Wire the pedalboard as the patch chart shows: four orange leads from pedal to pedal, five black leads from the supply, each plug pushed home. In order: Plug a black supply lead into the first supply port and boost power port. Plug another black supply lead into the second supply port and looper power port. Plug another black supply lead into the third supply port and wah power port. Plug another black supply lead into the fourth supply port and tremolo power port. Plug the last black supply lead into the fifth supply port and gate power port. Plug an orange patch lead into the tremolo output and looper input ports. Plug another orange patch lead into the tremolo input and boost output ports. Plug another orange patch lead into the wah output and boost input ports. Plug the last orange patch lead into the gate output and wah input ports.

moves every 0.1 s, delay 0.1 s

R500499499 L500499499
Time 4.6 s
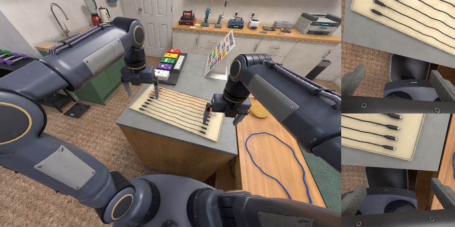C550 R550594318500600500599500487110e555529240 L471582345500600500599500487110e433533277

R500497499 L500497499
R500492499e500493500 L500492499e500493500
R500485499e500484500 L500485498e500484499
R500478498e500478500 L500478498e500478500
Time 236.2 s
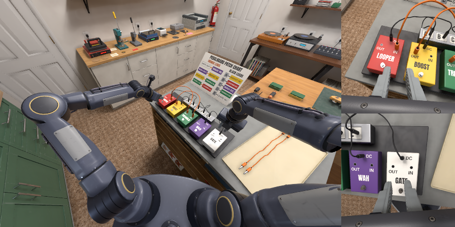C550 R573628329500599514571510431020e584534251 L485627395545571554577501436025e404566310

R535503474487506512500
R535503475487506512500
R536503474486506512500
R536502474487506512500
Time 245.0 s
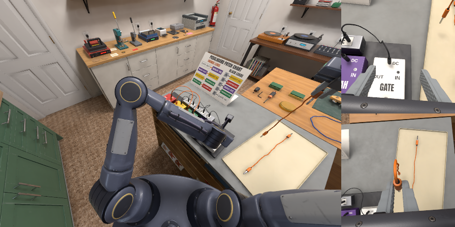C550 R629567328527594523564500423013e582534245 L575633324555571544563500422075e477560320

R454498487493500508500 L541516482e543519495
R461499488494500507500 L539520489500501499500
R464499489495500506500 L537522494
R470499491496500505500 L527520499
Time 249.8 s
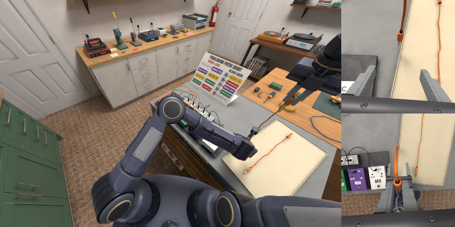C550 R602567320511599508564500423013e581534242 L601646320556571543561500421075e500574317

hold
hold
hold
hold
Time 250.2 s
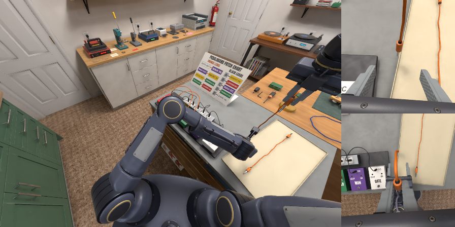C550 R602567320511599508564500423013e581534242 L601646320556571543561500421075e500574317

hold
hold
hold
hold
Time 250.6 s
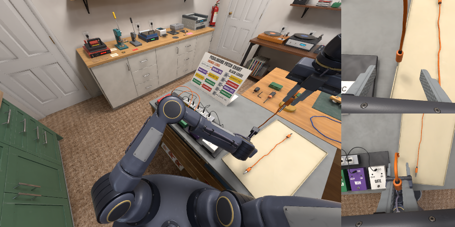C550 R602567320511599508564500423013e581534242 L601646320556571543561500421075e500574317

hold
hold
hold
hold
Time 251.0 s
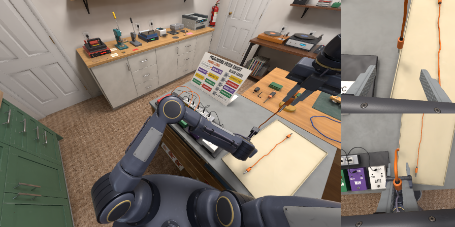C550 R602567320511599508564500423013e581534242 L601646320556571543561500421075e500574317

hold
hold
hold
hold
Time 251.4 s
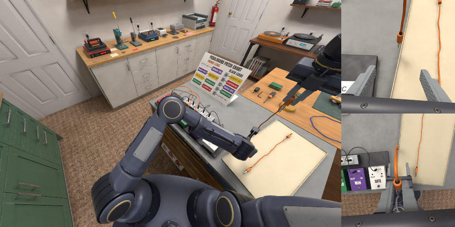C550 R602567320511599508564500423013e581534242 L601646320556571543561500421075e500574317

hold
hold
hold
hold
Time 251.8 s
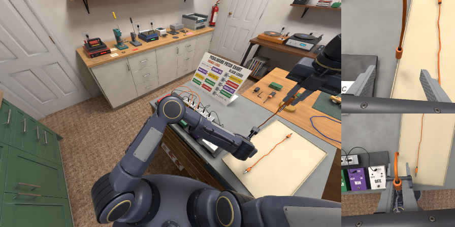C550 R602567320511599508564500423013e581534242 L601646320556571543561500421075e500574317

hold
hold
hold
hold
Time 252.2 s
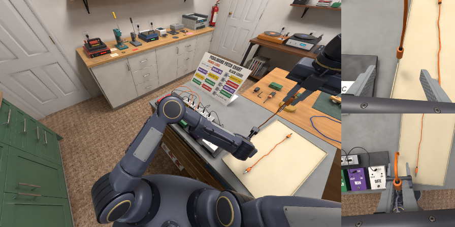C550 R602567320511599508564500423013e581534242 L601646320556571543561500421075e500574317

hold
hold
hold
hold
